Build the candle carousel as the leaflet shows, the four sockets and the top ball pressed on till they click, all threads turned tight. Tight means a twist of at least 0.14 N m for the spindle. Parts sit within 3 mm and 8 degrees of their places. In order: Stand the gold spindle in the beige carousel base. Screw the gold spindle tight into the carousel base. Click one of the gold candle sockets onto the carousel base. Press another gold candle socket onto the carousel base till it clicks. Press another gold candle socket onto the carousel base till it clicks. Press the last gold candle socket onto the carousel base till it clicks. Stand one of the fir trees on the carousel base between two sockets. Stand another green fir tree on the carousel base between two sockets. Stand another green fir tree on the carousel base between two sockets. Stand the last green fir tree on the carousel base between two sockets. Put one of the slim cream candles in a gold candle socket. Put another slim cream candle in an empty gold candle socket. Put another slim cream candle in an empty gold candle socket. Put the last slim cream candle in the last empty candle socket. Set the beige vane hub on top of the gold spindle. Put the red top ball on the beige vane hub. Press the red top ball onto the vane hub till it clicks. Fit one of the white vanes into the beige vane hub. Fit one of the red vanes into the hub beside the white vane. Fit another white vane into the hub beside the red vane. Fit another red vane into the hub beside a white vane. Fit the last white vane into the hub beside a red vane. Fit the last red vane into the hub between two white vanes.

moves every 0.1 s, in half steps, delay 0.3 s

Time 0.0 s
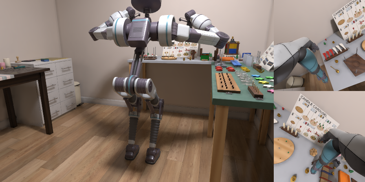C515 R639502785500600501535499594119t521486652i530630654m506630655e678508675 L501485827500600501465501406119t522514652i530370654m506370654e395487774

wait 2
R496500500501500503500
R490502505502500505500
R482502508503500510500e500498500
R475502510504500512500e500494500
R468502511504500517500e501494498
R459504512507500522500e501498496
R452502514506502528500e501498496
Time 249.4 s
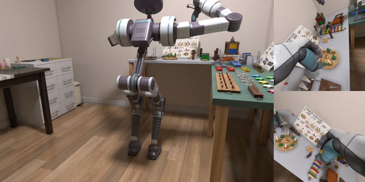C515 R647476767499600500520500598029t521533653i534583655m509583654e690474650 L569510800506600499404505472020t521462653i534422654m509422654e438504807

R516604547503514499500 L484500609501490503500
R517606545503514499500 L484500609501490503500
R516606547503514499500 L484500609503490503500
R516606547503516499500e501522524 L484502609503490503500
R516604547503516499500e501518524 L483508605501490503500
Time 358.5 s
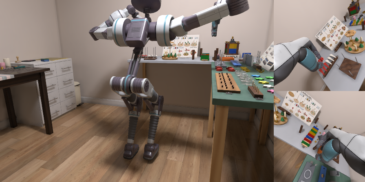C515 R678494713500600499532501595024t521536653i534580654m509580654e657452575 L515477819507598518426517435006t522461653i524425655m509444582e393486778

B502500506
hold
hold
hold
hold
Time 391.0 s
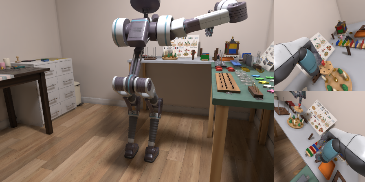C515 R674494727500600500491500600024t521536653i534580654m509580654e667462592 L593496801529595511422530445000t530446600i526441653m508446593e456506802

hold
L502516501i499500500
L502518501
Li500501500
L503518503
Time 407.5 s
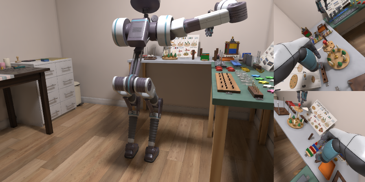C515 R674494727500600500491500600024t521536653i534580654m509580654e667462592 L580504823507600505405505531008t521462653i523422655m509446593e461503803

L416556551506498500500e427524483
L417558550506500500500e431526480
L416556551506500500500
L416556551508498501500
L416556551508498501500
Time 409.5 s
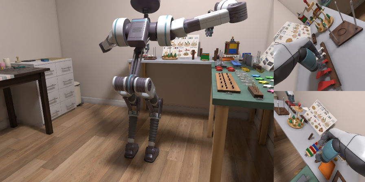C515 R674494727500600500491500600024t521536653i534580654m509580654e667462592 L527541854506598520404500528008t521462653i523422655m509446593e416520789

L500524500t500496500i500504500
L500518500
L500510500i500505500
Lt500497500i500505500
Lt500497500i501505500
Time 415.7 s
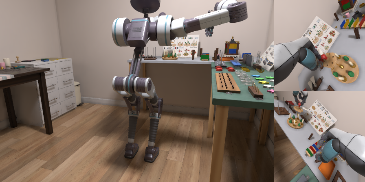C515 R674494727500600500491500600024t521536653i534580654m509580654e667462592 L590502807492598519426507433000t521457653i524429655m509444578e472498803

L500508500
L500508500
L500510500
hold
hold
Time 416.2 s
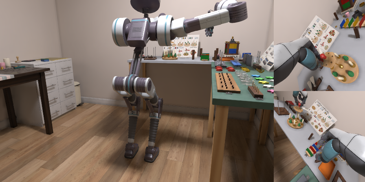C515 R674494727500600500491500600024t521536653i534580654m509580654e667462592 L590504807492598519426507433000t521456653i524429655m509444578e472499803

hold
L500502500500502500500
L502502501500506500500
L502500501500510500500
L504500501500516500500
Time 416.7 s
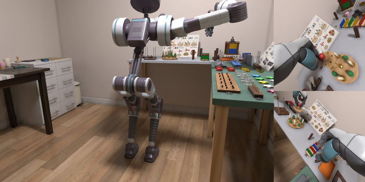C515 R674494727500600500491500600024t521536653i534580654m509580654e667462592 L590505807492598519426507433000t521456653i524429655m509444578e472500803

L504500501500520500500
L505500504500524500500
L505500504498530499500
L507500505499534497500e478508500
L507500503501536498500
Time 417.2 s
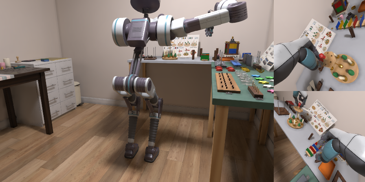C515 R674494727500600500491500600024t521536653i534580654m509580654e667462592 L591505807494598520418507443000t521456653i524429655m509444578e470501803

L507500503500538500500
L508500501498540499500
L508500501499540497500
L508500501499540497500
L508502501498540499500
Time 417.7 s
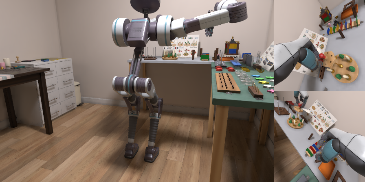C515 R674494727500600500491500600024t521536653i534580654m509580654e667462592 L593505808500598521404506472000t521456653i524429655m509444578e466503803

L509500499500538500500
L509500499500534500500
L506500500500530500500
L506500500498528499500
L504500500498524499500
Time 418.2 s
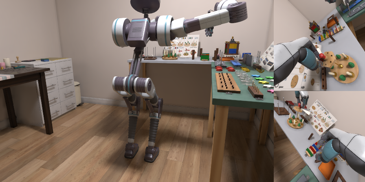C515 R674494727500600500491500600024t521536653i534580654m509580654e667462592 L595505808508598520400507506000t521456653i524429655m509444578e465506802

L505500498500518500500e506498500
L503502499500512500500
L503500499500508500500t502493498i501507498
Lt500498499i500502499
Lt500501500i500499500
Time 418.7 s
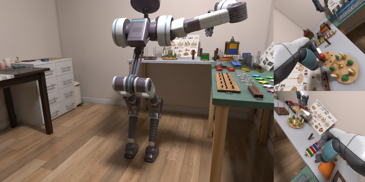C515 R674494728500600500491500600024t521536653i534580654m509580654e667462592 L597505808512598518404507527000t521456653i524429655m509444578e468508802

hold
Lt500501500i500499500
Lt500501500
Lt500503500i499497500
hold
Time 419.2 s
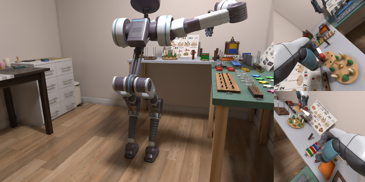C515 R674494727500600500491500600024t521536653i534580654m509580654e667462592 L597505807513598517405507530002t521458653i524427655m509444578e468507802

Li500498500m500500501
L499494502i500499500
L501486503i500499500
L502476505t500501500i499498500m500500502
L502472505m500499505
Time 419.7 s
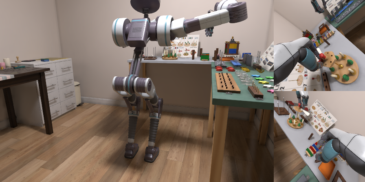C515 R674494727500600500491500600024t521536653i534580654m509580654e667462592 L597505807513598517405507530006t521461653i524425655m509444579e468507802

L502464507i500498500m500501508
L501464509m500501505
L492472516499500502500m500503506
L481488523497500501500m500501505
L469508531497500503500m500501504
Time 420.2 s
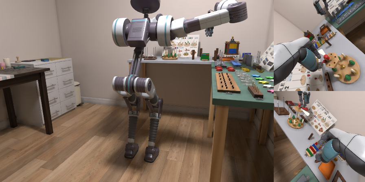C515 R674494727500600500491500600024t521536653i534580654m509580654e667462592 L597498809513598517405507530008t521462653i523422655m509445586e470504802

L458528537495500502500m500499502
L444544545494500504500m500499502e452522497
L436556550494500504500e444528496
L431562553494500504500e443530493
L431566553493500506500e443532491
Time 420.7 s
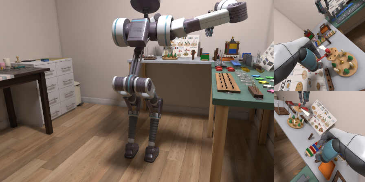C515 R674494727500600500491500600024t521536653i534580654m509580654e667462592 L590499816511598514405506529007t521461653i524422655m509447591e467503803

L432564553493500506500
L432566553493498506500
L431566553493498506500
L431564553493500506500
L431564553494500504500
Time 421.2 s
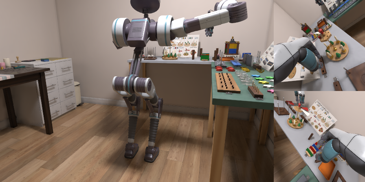C515 R674494727500600500491500600024t521536653i534580654m509580654e667462592 L573516829507599509404504529007t521462653i524422655m509446593e453511801

L433564552494500504500
L440558546494500504500e469512490
L448548540494500504500
L460536532496500505500
L472528522
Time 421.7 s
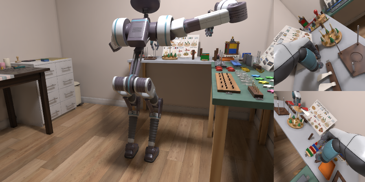C515 R674494727500600500491500600024t521536653i534580654m509580654e667462592 L555532842503600503404502529007t521462653i524422655m509446593e442519798

L485516511
hold
hold
hold
L500504494
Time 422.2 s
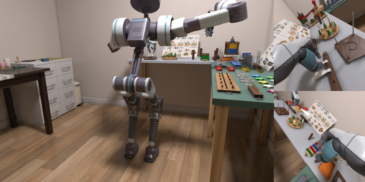C515 R674494727500600500491500600024t521536653i534580654m509580654e667462592 L547540848501600500404501529007t521462653i524422655m509446593e438520796

L498510489
L497520486
L496524488
L499528491
L500530496i500502500
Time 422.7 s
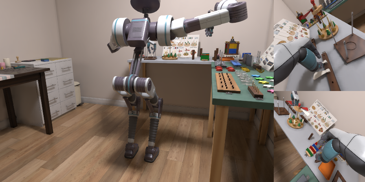C515 R674494727500600500491500600024t521536653i534580654m509580654e667462592 L547541847500600501404500529007t521462653i524422655m509446593e438521796

L501526498t500496500i500505500
L500518500i500505500
L500510500i500506500
Lt500497500i501506500
Lt500497501i501506500
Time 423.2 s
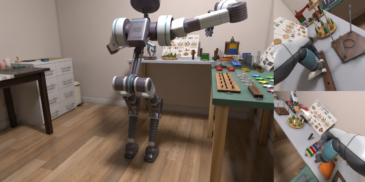C515 R674494727500600500491500600024t521536653i534580654m509580654e667462592 L546548845501600501404500529004t521460653i524425655m509446593e436525794

Lt501499500i501503499
L500500500t501495498i501507497m500500498
L500500500t501491496i501510496m500501496
L500494500t501490497
L500488500t501489497i502510497m500500496
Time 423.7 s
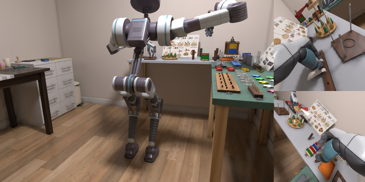C515 R674494727500600500491500600024t521536653i534580654m509580654e667462592 L547548845501600501404500529000t521458654i524429656m509446593e436525794

L500480500m500500496
L500478500m500500496
L500474500t501491497m500500496
L500474500
L500478500m500500496e498484506
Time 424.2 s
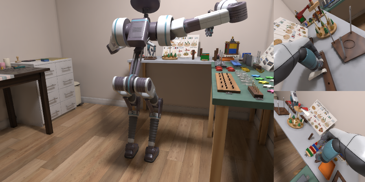C515 R674494727500600500491500600024t521536653i534580654m509580654e667462592 L547546845501600501404501529000t521457653i525429655m509446586e436525794

L500486500
L500492500
L500496500m500499498
hold
hold
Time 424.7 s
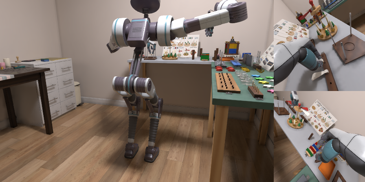C515 R674494727500600500491500600024t521536653i534580654m509580654e667462592 L546541845500600501404500529000t521457652i525430655m509446581e436521795

L509490493500494500500
L516478485500486500500
L526464476501480498500
L533456470501476498500
L542448463501470498500
L548442458501464498500
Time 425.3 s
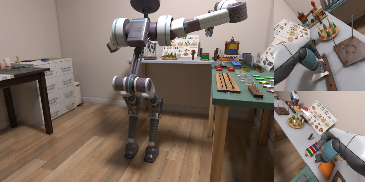C515 R674494728500600500491500600024t521536653i534580654m509580654e667462592 L548538844501600501403500524000t521457652i525430655m509445579e436521796

L551436455501462496500
L552432454501462496500t502491498m500499499
L552434454501462496500e521464512
L554434454501462498500
L552434454501462498500
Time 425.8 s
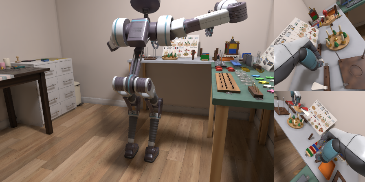C515 R674494727500600500491500600024t521536653i534580654m509580654e667462592 L559525835502600502400502497000t521457652i525430655m509445579e437517797

L552436454501462496500
L551434455501462496500
L554436454501462498500
L551440455501464498500
L549446457503466499500
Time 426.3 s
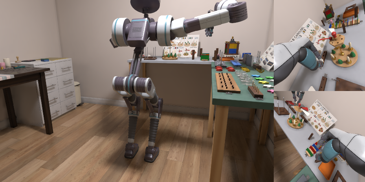C515 R674494727500600500491500600024t521536653i534580654m509580654e667462592 L572508823503600503407504463000t521457653i525430655m509444578e445507801

L540460464503470499500
L533476470503478499500t503490497
L524500477500486500500e527484502
L518514481500492500500
L511522487
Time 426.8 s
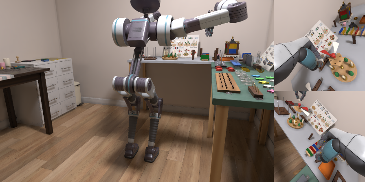C515 R674494727500600500491500600024t521536653i534580654m509580654e667462592 L585493812504600505423507437000t521457653i525430655m509444578e461496803

L507526492
L504522495
L503518497
hold
L500504500500498500500
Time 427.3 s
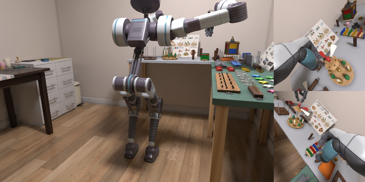C515 R674494727500600500491500600024t521536653i534580654m509580654e667462592 L589496808504600506428507431000t522457653i525430655m509444578e466496803

hold
hold
hold
L500504500500502500500
L500510500500504500500
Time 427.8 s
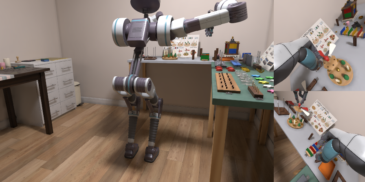C515 R674494727500600500491500600024t521536653i534580654m509580654e667462592 L589499807504600506428507431000t522457653i525430655m509444578e466497803

L497512501
L497512501499502497500
L500508500499502497500
L500506500
L500504500
L500506500
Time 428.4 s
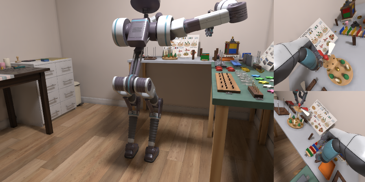C515 R674494727500600500491500600024t521536653i534580654m509580654e667462592 L589501807505600505427507432000t522457653i525430655m509444578e465499803

L500506500
L500506500
L500508500
L500508500
L500508500
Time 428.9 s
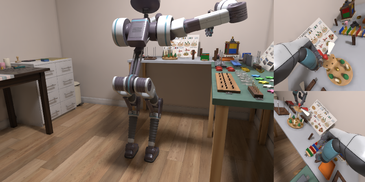C515 R674494727500600500491500600024t521536653i534580654m509580654e667462592 L589502807505600505427507432000t522457653i525430655m509444578e464500803

L500508500
L502510501
L502510501
hold
hold
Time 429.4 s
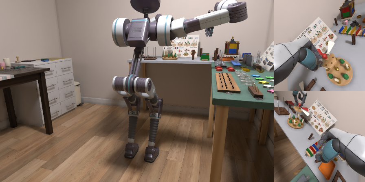C515 R674494727500600500491500600024t521536653i534580654m509580654e667462592 L589504807505600505427507432000t522457653i525430655m509444578e464501803

hold
Lt502493499i501507498
Lt500498499i500502499
Lt500501500i500499500
hold
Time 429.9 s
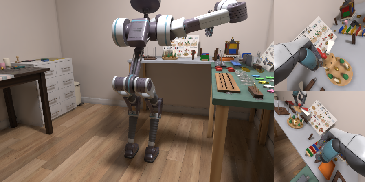C515 R674494727500600500491500600024t521536653i534580654m509580654e667462592 L589505807505600505427507432000t522457653i525430655m509444578e464502803

Lt500501500i500499500
hold
Lt501503500i500497500
Lt501504500
L497494501
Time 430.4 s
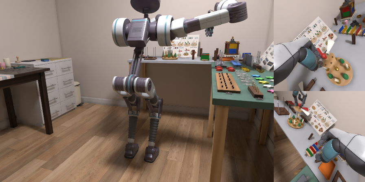C515 R674494727500600500491500600024t521536653i534580654m509580654e667462592 L589505807505600505427507432002t522458653i525427655m509444578e464502803

L497486501t500501500
L497476503t499501500i499497500m500501505
L496470505m500502509
L493464508t499500500m500501510
L489460511502502501500m500502505e495470502
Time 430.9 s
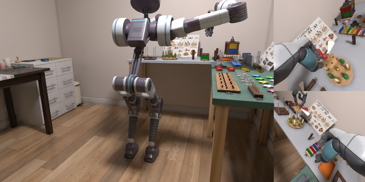C515 R674494727500600500491500600024t521536653i534580654m509580654e667462592 L589504808505600505427507432007t522462653i525425655m509444578e464502803

L478462517502506501500m500501504
L466468528501510503500m500500503
L449478538501516503500
L435484546504520501500m500499502
L421494555506526502500
